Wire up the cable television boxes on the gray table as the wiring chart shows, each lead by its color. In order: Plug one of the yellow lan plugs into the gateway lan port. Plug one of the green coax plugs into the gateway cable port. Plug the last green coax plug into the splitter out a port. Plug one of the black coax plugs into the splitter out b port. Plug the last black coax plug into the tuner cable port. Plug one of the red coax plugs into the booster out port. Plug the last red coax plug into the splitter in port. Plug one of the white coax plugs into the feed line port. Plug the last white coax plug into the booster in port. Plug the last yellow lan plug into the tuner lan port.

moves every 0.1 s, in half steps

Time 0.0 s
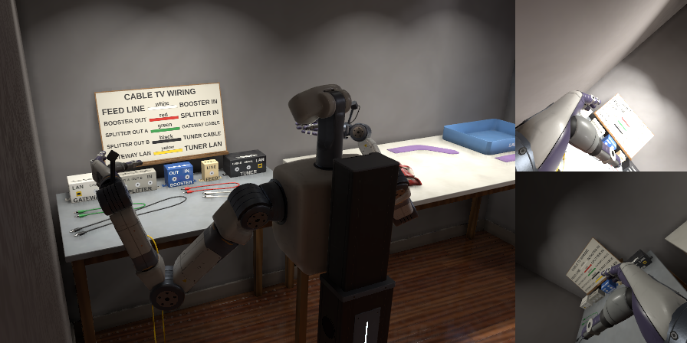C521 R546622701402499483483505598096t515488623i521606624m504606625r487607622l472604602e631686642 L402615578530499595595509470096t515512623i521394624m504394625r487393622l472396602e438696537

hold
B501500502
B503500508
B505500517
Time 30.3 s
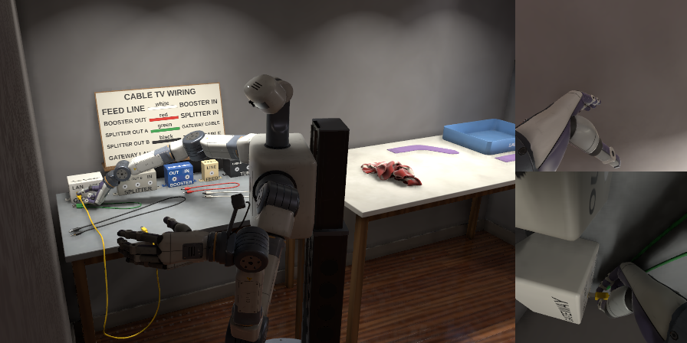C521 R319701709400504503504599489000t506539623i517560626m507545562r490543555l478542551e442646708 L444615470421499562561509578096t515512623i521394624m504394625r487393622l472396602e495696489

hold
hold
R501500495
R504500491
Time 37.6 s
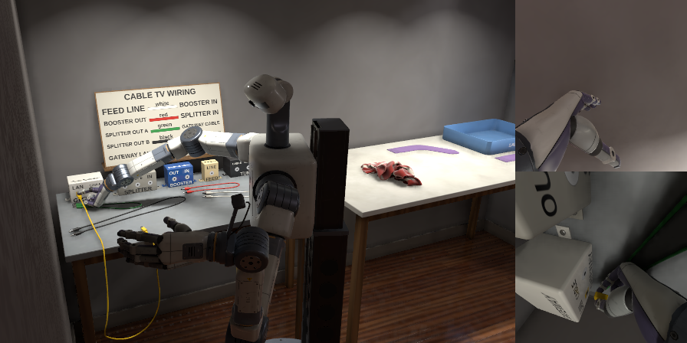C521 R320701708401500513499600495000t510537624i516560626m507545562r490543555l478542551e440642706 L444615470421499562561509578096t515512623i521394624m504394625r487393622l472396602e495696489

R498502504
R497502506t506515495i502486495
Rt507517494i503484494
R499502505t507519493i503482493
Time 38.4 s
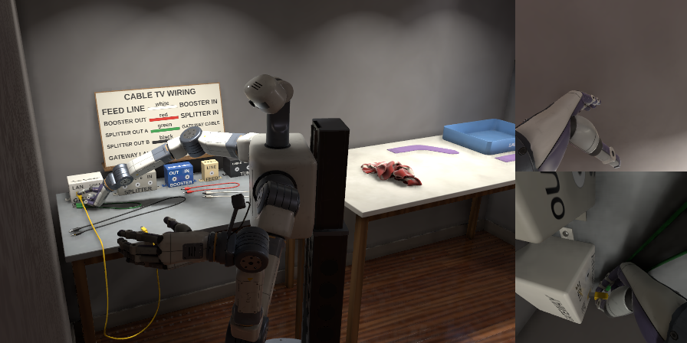C521 R319701709401500513500600495000t509539623i520559626m507545562r490543555l478542551e440642706 L444615470421499562561509578096t515512623i521394624m504394625r487393622l472396602e495696489

R497502506t508522491i500477490
R497502506
hold
hold
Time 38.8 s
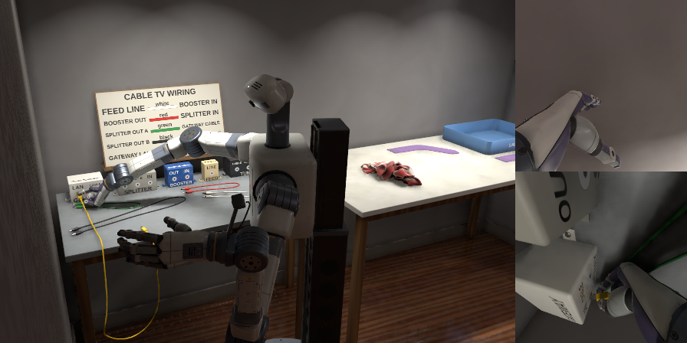C521 R319701710401500513500600495000t504540623i516558625m507545562r490543555l478542551e440642706 L444614470421499562561509578096t515512623i521394624m504394625r487393622l472396602e495696489

hold
hold
Rt512518494i504480492
Rt512516495i503482493
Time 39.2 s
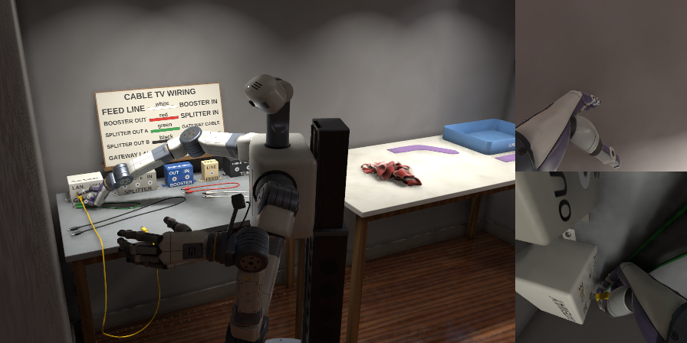C521 R319701710401500513499600495000t505540623i516558626m507545562r490543555l478542551e440642706 L444615470421499562561509578096t515512623i521394624m504394625r487393622l472396602e495696489

Rt512518494i503480492
Rt512520493i502479491
Rt511519493i503481492
Rt512522492i504479491
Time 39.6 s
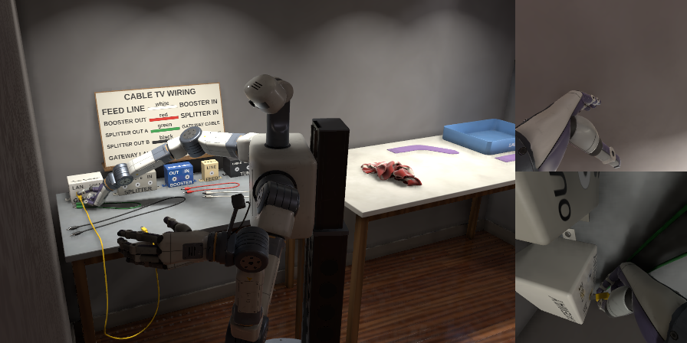C521 R319701710401500513499600495000t505539623i516558625m507545562r490543555l478542551e440642706 L444615470421499562561509578096t515512623i521394624m504394625r487393622l472396602e495696489

Ri504478490
Rt511518494i503482493
hold
Rt512520493i502480492
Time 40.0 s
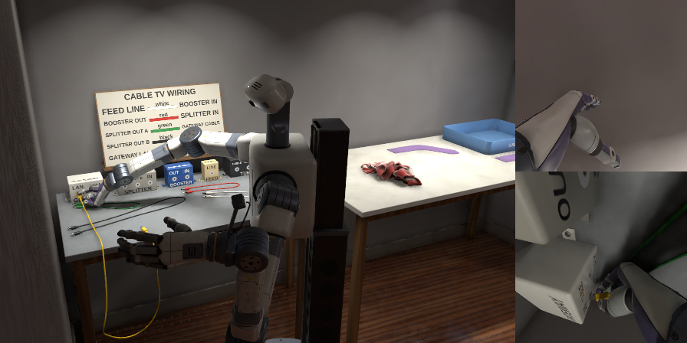C521 R319701710401500513499600495000t505539623i516558625m507545562r490543555l478542551e440642706 L444615470421499562561509578096t515512623i521394624m504394625r487393622l472396602e495696489

Rt511516495i502484494
Rt511516495
Rt510516494i494485493
Rt511514496i500485494
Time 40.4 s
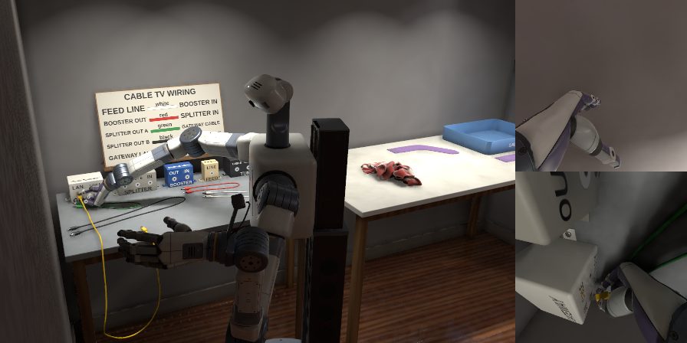C521 R319701710401500513499600495000t504539623i516557626m507545562r490543555l478542551e440642706 L444614470421499562561509578096t515512623i521394624m504394625r487393622l472396602e495696489

R499500498
R500500496
R502500492
R502500492
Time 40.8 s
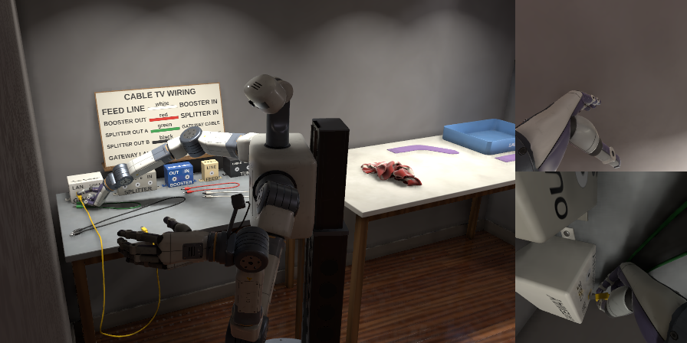C521 R319701709401500513499600495000t505538623i516557626m507545562r490543555l478542551e440642706 L444615470421499562561509578096t515512623i521394624m504394625r487393622l472396602e495696489

R502500492t510515496i502486495
Rt510513497i502488496
Rt510511498i501490497
R500500500t510513497i502489496
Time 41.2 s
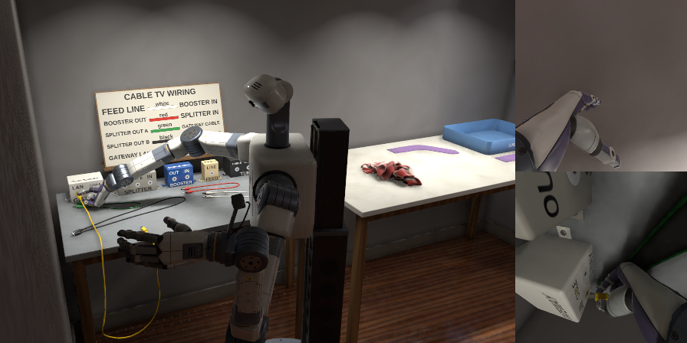C521 R320701708401500513499600495000t507537624i516558626m507545562r490543555l478542551e440642707 L444615470421499562561509578096t515512623i521394624m504394625r487393622l472396602e495696489

Rt508510498i501492497
Rt507509498i501493498m500500502r500500501l501500501
Rm500500503r500499502l501499502
Rr500499503
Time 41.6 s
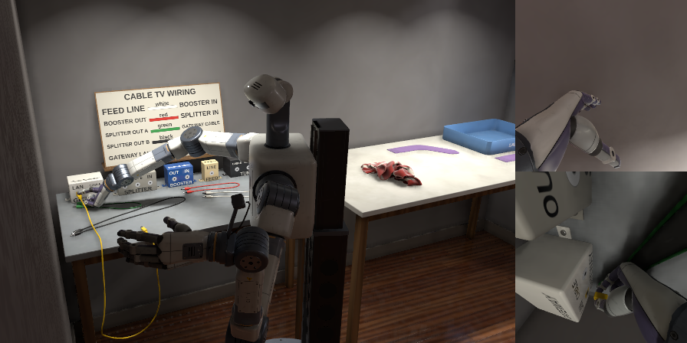C521 R320701708401500513499600495001t511537625i516560626m507545564r490543557l479542551e440642707 L444615470421499562561509578096t515512623i521394624m504394625r487393622l472396602e495696489

Rm500500503l500499502
hold
hold
hold
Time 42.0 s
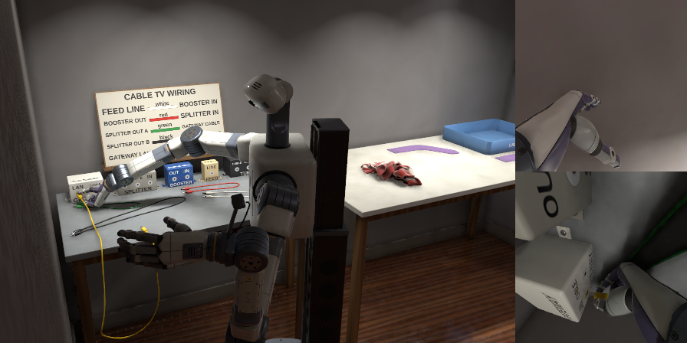C521 R320701708401500513499600495000t513537625i516560626m507545566r490542559l478541553e440642707 L444615470421499562561509578096t515512623i521394624m504394625r487393622l472396602e495696489

hold
hold
hold
hold
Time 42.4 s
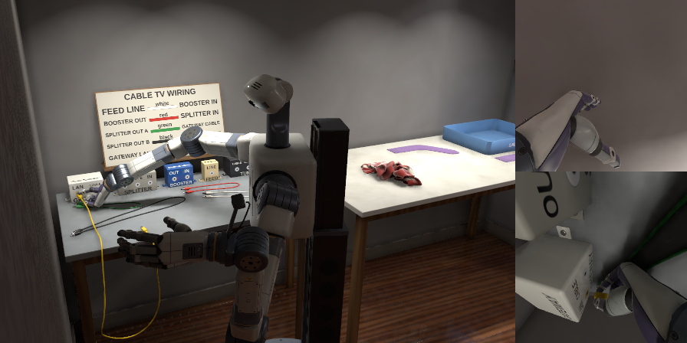C521 R320701708401500513499600495000t513537625i516560626m507545567r490542559l478541553e440642707 L444615470421499562561509578096t515512623i521394624m504394625r487393622l472396602e495696489

hold
hold
hold
hold
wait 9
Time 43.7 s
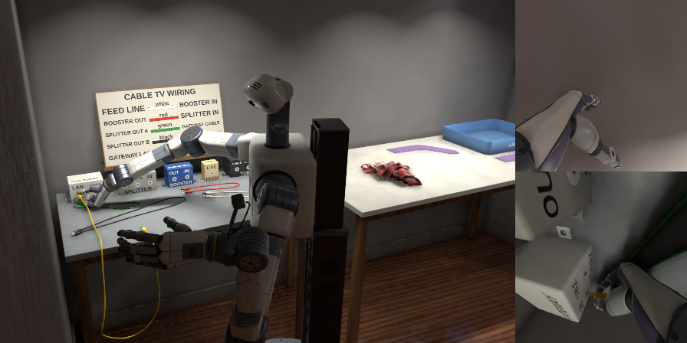C521 R320701708401500513499600495000t513537625i516560626m507545567r490542559l478541553e440642707 L444615470421499562561509578096t515512623i521394624m504394625r487393622l472396602e495696489

hold
hold
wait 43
R499500498500504500500
R499500498499510498500
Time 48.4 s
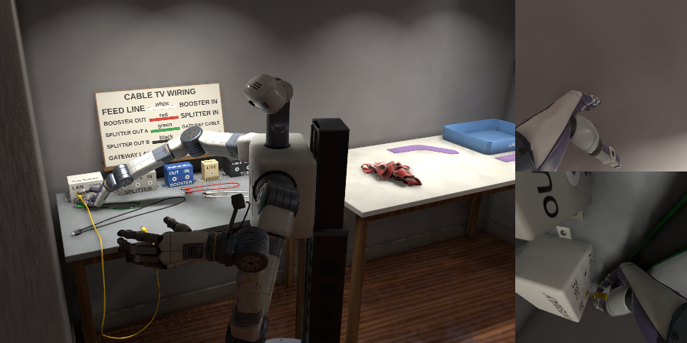C521 R320701708401500514499600495000t513537625i516560626m507545567r490542559l478541553e440642707 L444615470421499562561509578096t515512623i521394624m504394625r487393622l472396602e495696489

R498502497499514494500
R498500497499516494500
R498498497500514496500
R499498498500510496500
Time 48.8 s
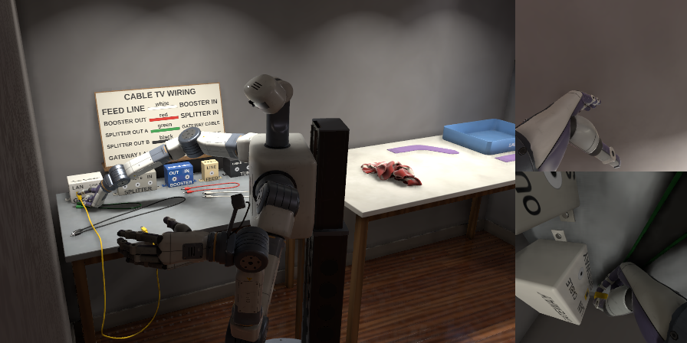C521 R320701708403504524502600495000t513537625i516560626m507545567r490542559l478541553e438642704 L444615470421499562561509578096t515512623i521394624m504394625r487393622l472396602e495696489

R499500503
hold
hold
hold
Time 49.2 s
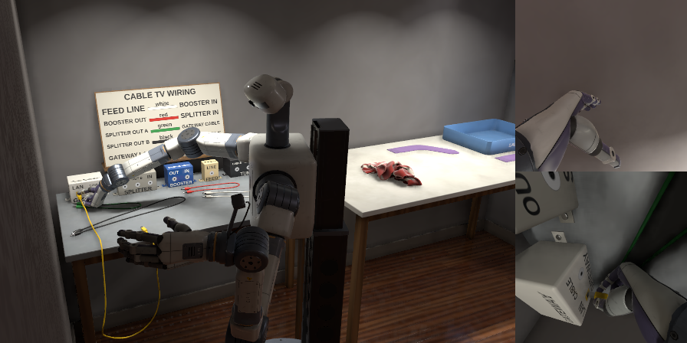C521 R319701708403505526504600495000t513537625i516560626m507545567r490542559l478541553e438642703 L444615470421499562561509578096t515512623i521394624m504394625r487393622l472396602e495696489

hold
hold
hold
hold
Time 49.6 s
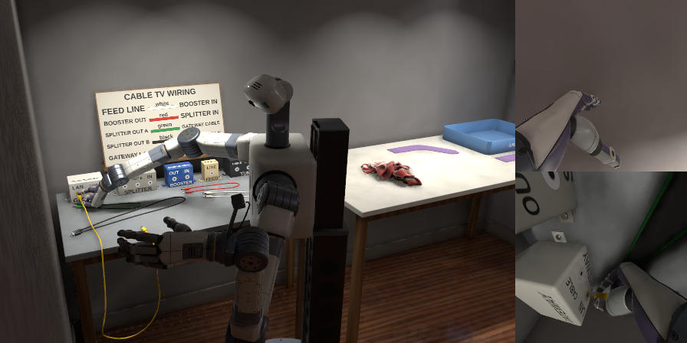C521 R319701708403505526504600495000t513537625i516560626m507545567r490542559l478541553e438642703 L444615470421499562561509578096t515512623i521394624m504394625r487393622l472396602e495696489

hold
hold
hold
hold
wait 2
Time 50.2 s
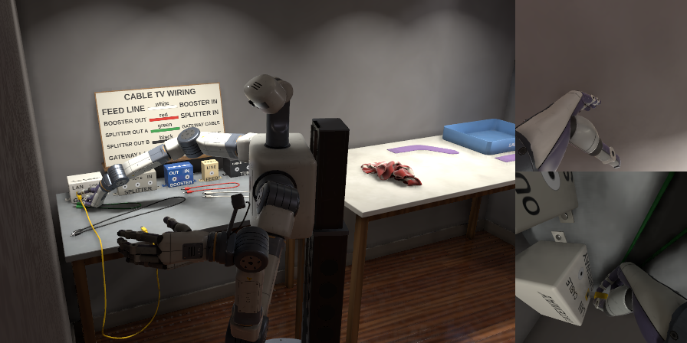C521 R319701708403505526504600495000t513537625i516560626m507545567r490542559l478541553e438642703 L444615470421499562561509578096t515512623i521394624m504394625r487393622l472396602e495696489

hold
hold
R498498501
R499498503
R498498504
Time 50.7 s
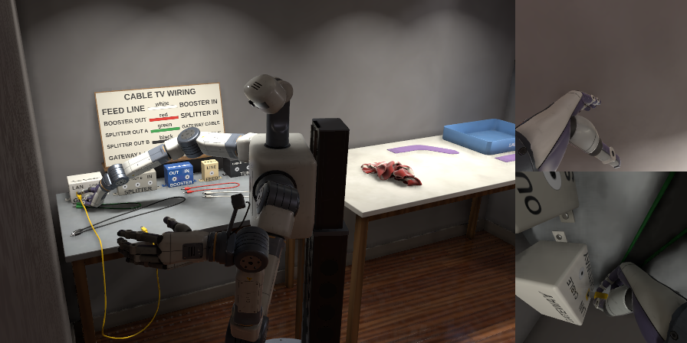C521 R319701708403505526504600494000t513537625i516560626m507545567r490542559l478541553e438642703 L444615470421499562561509578096t515512623i521394624m504394625r487393622l472396602e495696489

R499500505
R498500504
R498500504
R498500504
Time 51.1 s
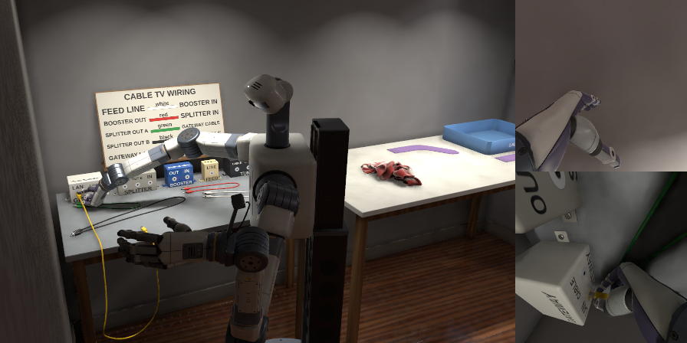C521 R319701709403505525504600494000t513537625i516560626m507545567r490542559l478541553e438642703 L444615470421499562561509578096t515512623i521394624m504394625r487393622l472396602e495696489

R499502505
R499502505
R497500506t503509497i501490497
R497500506t503511497i501489496m500500499
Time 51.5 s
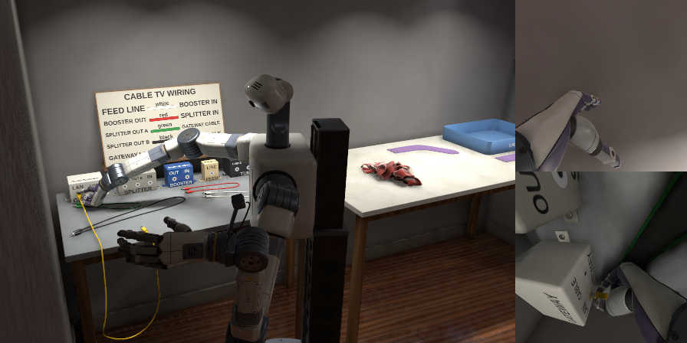C521 R319701709403505525504600494000t512537625i516560626m507545566r490542559l478541553e438642703 L444615470421499562561509578096t515512623i521394624m504394625r487393622l472396602e495696489

R498500508t504512497i502487496m500500498r500500499l500501499
Ri502486496m500500497r500501498
Rt504514496l500501498
Rt504514495i502484495
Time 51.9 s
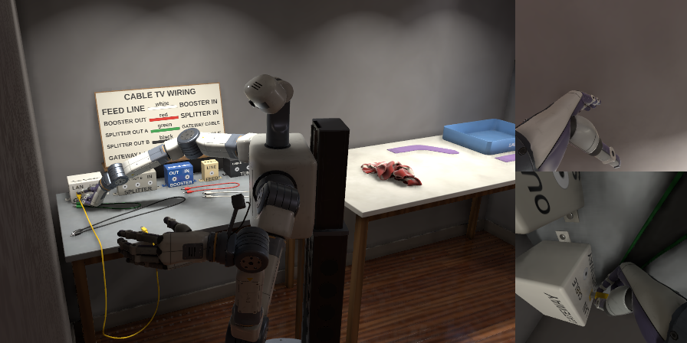C521 R319701710403505525504600494000t512538625i515560627m507545564r490543557l478542552e438642703 L444615470421499562561509578096t515512623i521394624m504394625r487393622l472396602e495696489

Rm500500499r500500499
Rt505515496
hold
hold
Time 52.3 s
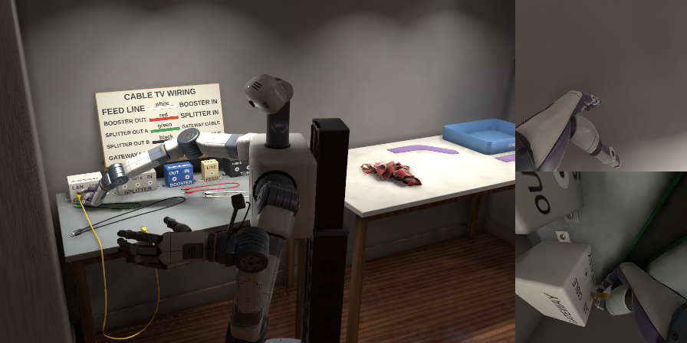C521 R319701710403505525504600494000t511538625i515560627m507545563r490543556l478542551e438642703 L444615470421499562561509578096t515512623i521394624m504394625r487393622l472396602e495696489

hold
R498500508t505519493i504479492
R497498511t505520492i504478492
R497498511
R495498512
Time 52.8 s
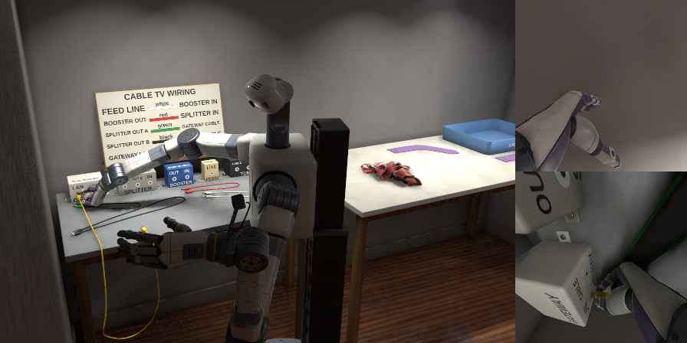C521 R318701710403505525504600494000t511540624i517561627m507545563r490543556l478542551e438642703 L444615470421499562561509578096t515512623i521394624m504394625r487393622l472396602e495696489

R496498514
R496498514
hold
hold
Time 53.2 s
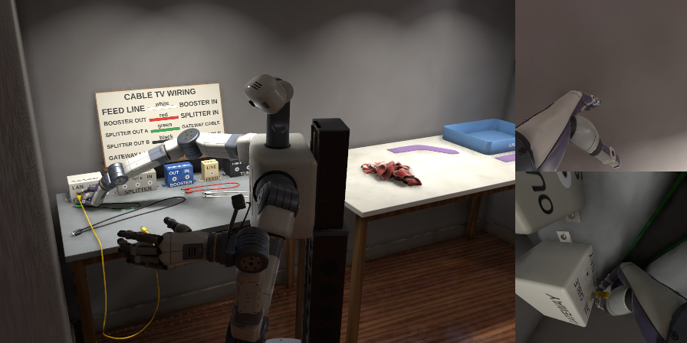C521 R318701710403505525504600494000t510540624i516561627m507545563r490543556l478542551e438643702 L444615470421499562561509578096t515512623i521394624m504394625r487393622l472396602e495696489

R496498514
hold
hold
R496496514t507522492i504474490
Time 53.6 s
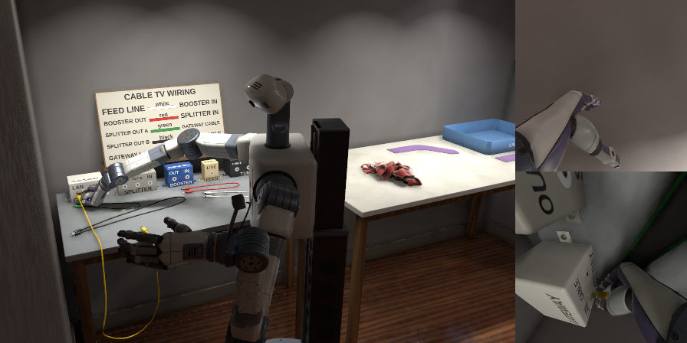C521 R318701710403505525504600494000t510540624i516561627m507545563r490543556l478542551e438643702 L444615470421499562561509578096t515512623i521394624m504394625r487393622l472396602e495696489

R496494514t508528488i505468485
R496492514t509529487i507467484
R496490514t509529487
R496490516
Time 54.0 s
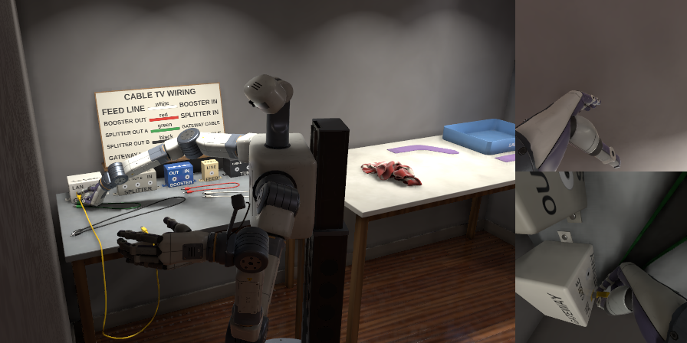C521 R318701711403506525504600494000t510541624i515562627m507545563r490543556l478542551e438642703 L444615470421499562561509578096t515512623i521394624m504394625r487393622l472396602e495696489

R496490516i507466484
hold
hold
hold
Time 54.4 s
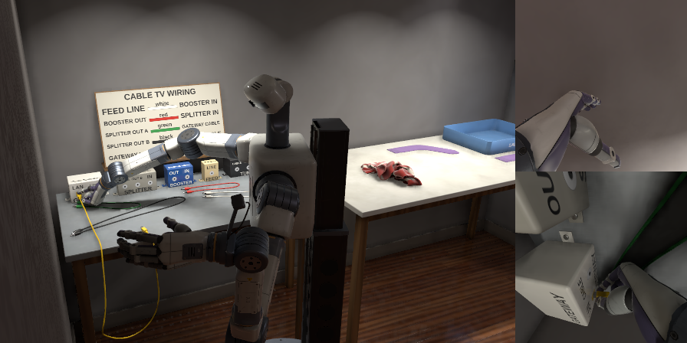C521 R318700711403506525504600494000t510542624i515562627m507545563r490543556l478542551e438642703 L444615470421499562561509578096t515512623i521394624m504394625r487393622l472396602e495696489

hold
R499498505t504515495i503482494
R502500499t500499500i500499500
R502502499t500498500i500502500
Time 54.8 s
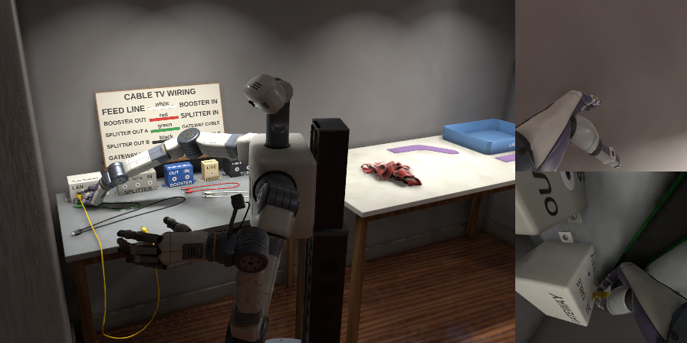C521 R319700711403505525504600494000t510540624i515563627m507545563r490543556l478542551e438642703 L444615470421499562561509578096t515512623i521394624m504394625r487393622l472396602e495696489

R499502498t500497500i500504500
R500502493t502492500i500505499m500500502r500499502l500499501
R504502486t504491499i500503498m500497504r500498504l500500503
R505504485t504493500i500499499m500499507r500499504l500499503
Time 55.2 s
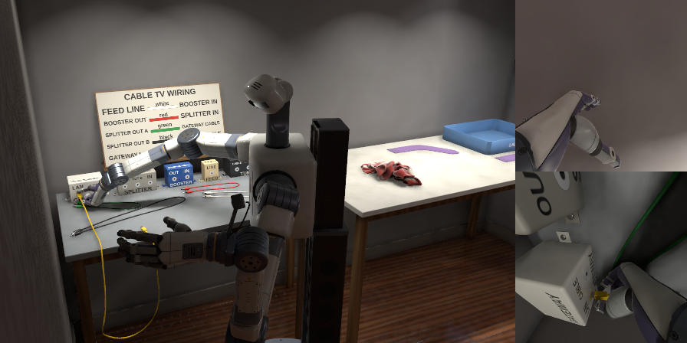C521 R319700710403505526504600495007t511533624i515566626m507544565r490542558l478541552e438642703 L444615470421499562561509578096t515512623i521394624m504394625r487393622l472396602e495696489

R505506488t503497500i500498499m500500504r500497504l501498506
R504506491t502500501i500498500m500500503r500499505
Ri499498499m499500502l500500503
Rr500501504l500500502
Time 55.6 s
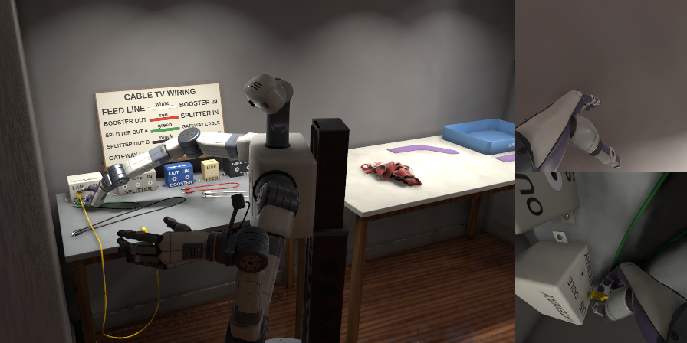C521 R320701708403505526504600495007t515530624i516563625m507543570r490540564l478539558e438642703 L444615470421499562561509578096t515512623i521394624m504394625r487393622l472396602e495696489

Rm500500502r500500502
Rm500500502
Rm500500502l501500501
Ri499501501m500500502
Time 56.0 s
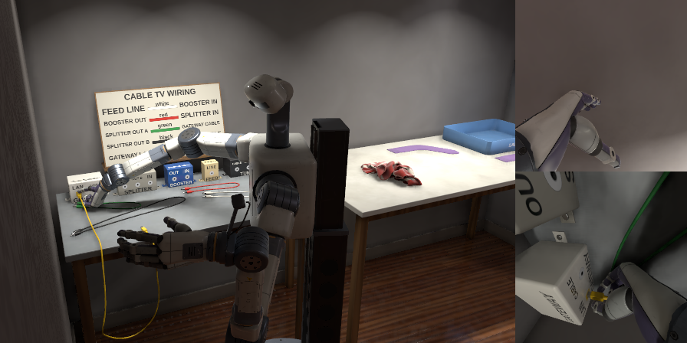C521 R320701708403505525504600495006t515531625i515561625m506543572r490540566l479539559e438642703 L444615470421499562561509578096t515512623i521394624m504394625r487393622l472396602e495696489

hold
Rm500501502
Ri499501500
hold
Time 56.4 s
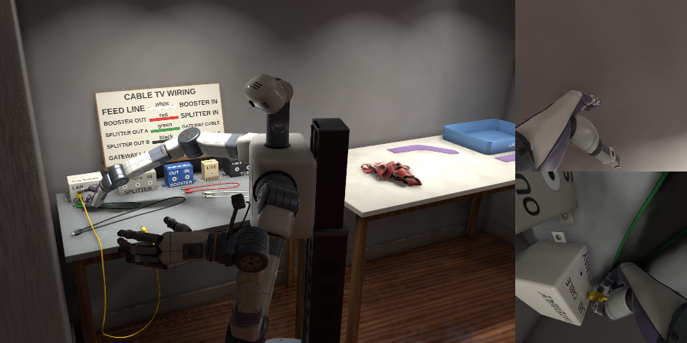C521 R320701708403505525504600495007t515531625i515562626m506543574r490540566l479539559e438642703 L444615470421499562561509578096t515512623i521394624m504394625r487393622l472396602e495696489

Ri499502500
hold
hold
hold
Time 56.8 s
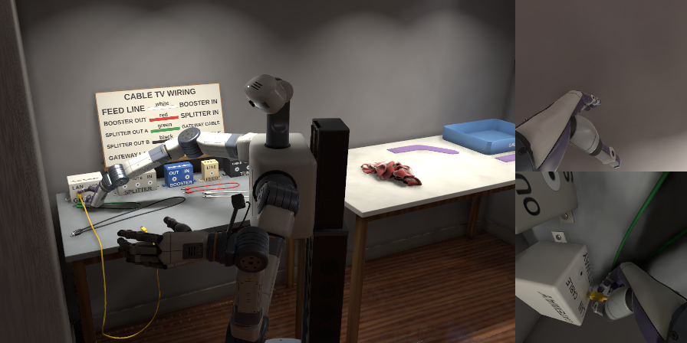C521 R320701708403505525504600495007t515531625i515562625m506544574r490540566l479539559e438642703 L444615470421499562561509578096t515512623i521394624m504394625r487393622l472396602e495696489

R499502498t500505500i500497500
Rt500506500i500495500
R499502498t500506500i501495500
Rt500502499i500498499
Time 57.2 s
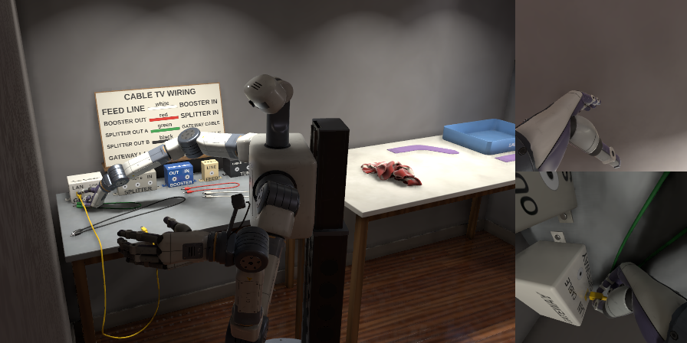C521 R320701708403505525504600495002t515534625i516559626m506544574r490540566l479539559e438642703 L444615470421499562561509578096t515512623i521394624m504394625r487393622l472396602e495696489

Rt501509498i501492498m500500499r500501499l500500499
Rt501514495i502486495m500500497r500500497l500500497
Rt502517494i503483494
Rm500500497r500500497
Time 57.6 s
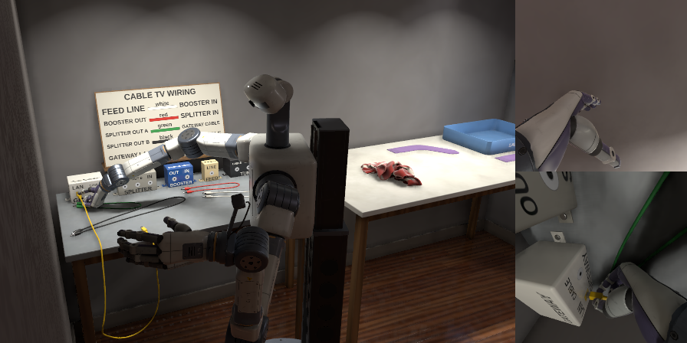C521 R320701708403505525504600494000t515536625i516558626m506544572r491540564l479539557e438642703 L444614470421499562561509578096t515512623i521394624m504394625r487393622l472396602e495696489

Rm500500497r500500497l501500498
Rm500500497l501501498
Rm500500497r500500497l501501498
R498500501t502525490i504476489m500500497r500500497l500500498
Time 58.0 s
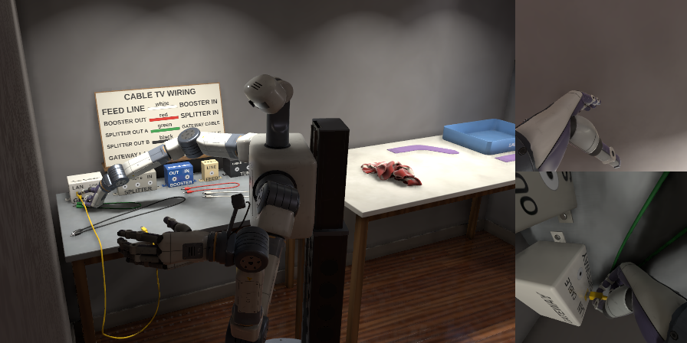C521 R320701708403505525504600494000t515536624i516558626m507544568r491540560l479540555e438642703 L444615470421499562561509578096t515512623i521394624m504394625r487393622l472396602e495696489

R499500505t505535482i507466481m500500497l500500498
R496498509t505536482i507465481m500500497r499501498l500500498
R495496512i506465480m500500497
R495496515m500500497r499501498l500501498
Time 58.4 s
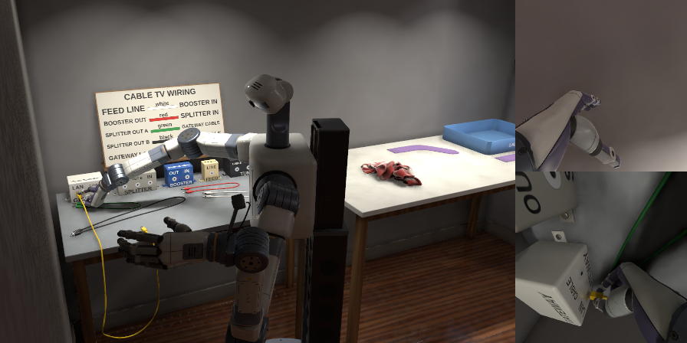C521 R319701708403505525504600494000t514537624i516558626m507544565r490541558l479540552e438642703 L444615470421499562561509578096t515512623i521394624m504394625r487393622l472396602e495696489

R496496516m500501498r500501499
R496496516
Rr500502499l500501499
hold
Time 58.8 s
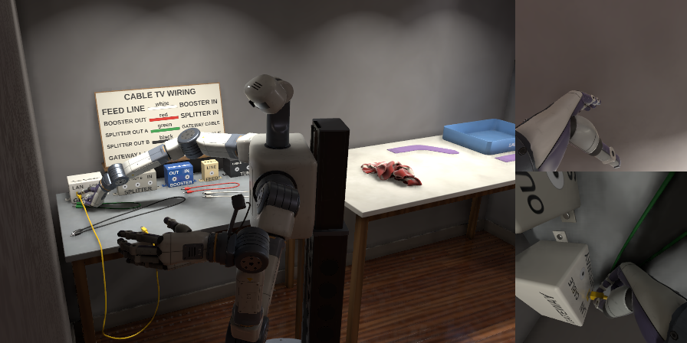C521 R319701708403506525504600494000t514537624i516558626m507545563r490543556l478542551e438642703 L444615470421499562561509578096t515512623i521394624m504394625r487393622l472396602e495696489

hold
hold
R494494517t507538479i509462477m500500499
R493492520t507539478i509461476
R494492522
